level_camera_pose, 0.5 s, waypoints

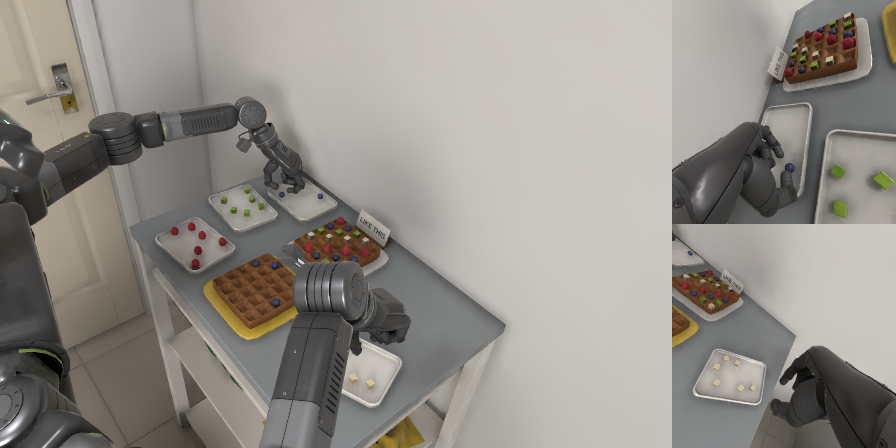R 88 654 516, -1 100 0, 74 0 67, 12, tips 15 27 125, 15 66 126, 6 44 74, -10 40 66, -22 39 60. L -89 806 1106, -11 99 2, -98 -11 18, 10, tips 17 -29 106, 18 -65 108, 7 -43 74, -10 -40 66, -22 -39 59. Base. Camera 827, 4 63 77, 100 -6 0
R522663379499600500574500567012t500500500i500500500m500500500r500500500l500500500 L478702526489599502402489518010t500500500i500500500m500500500r500500500l500500500 B500500500

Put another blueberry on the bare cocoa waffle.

R522663379500600500574500567012 L478706526493600501402493517010
